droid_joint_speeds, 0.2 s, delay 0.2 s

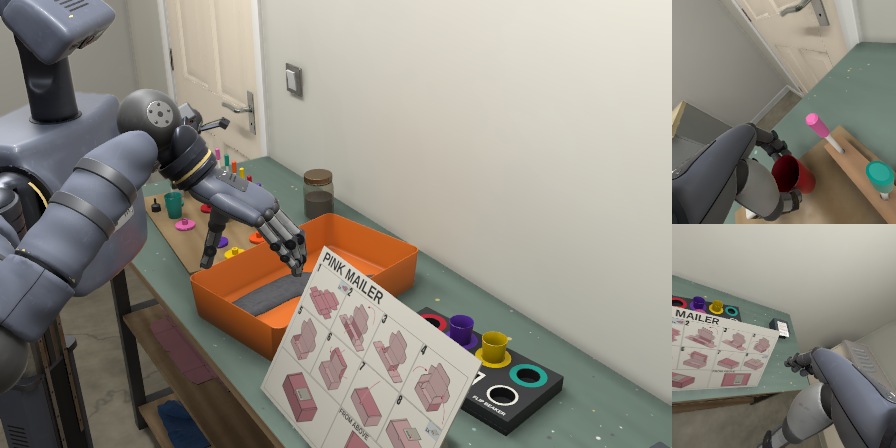R joints 89 54 -50 122 -99 100 -132, 459 -200 1321, 0 0 -100, 97 26 0, 96, tips 15 -12 123, 21 106 124, 4 106 125, -13 107 122, -28 104 102. L joints -43 44 94 42 19 -58 39, -172 870 955, 0 0 -100, 60 -80 0, 41, tips 15 -18 124, 24 -73 125, 6 -74 125, -10 -42 57, -21 -41 52. Torso joints 832. Base. Camera 796 -971 1783, -25 86 -44, 96 27 -2

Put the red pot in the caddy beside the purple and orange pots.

[0.00, 0.01, 0.00, 0.00, 0.00, 0.00, 0.00, 0.00, 0.000, 0.000, 0.000, 0.000, 0.000, 0.000, 0.000, 0.000, 0.000, 0.000, 0.000, 0.000, 0.000, 0.000, 0.000, -0.19, -0.06, 0.16, 0.38, 0.11, -0.31, -0.09, 0.73, 0.000, 0.000, 0.000, 0.000, 0.000, 0.000, 0.000, 0.000, 0.000, 0.000, 0.000, 0.000, 0.000, 0.000, 0.000, 0.000, 0.000, 0.000, 0.00]
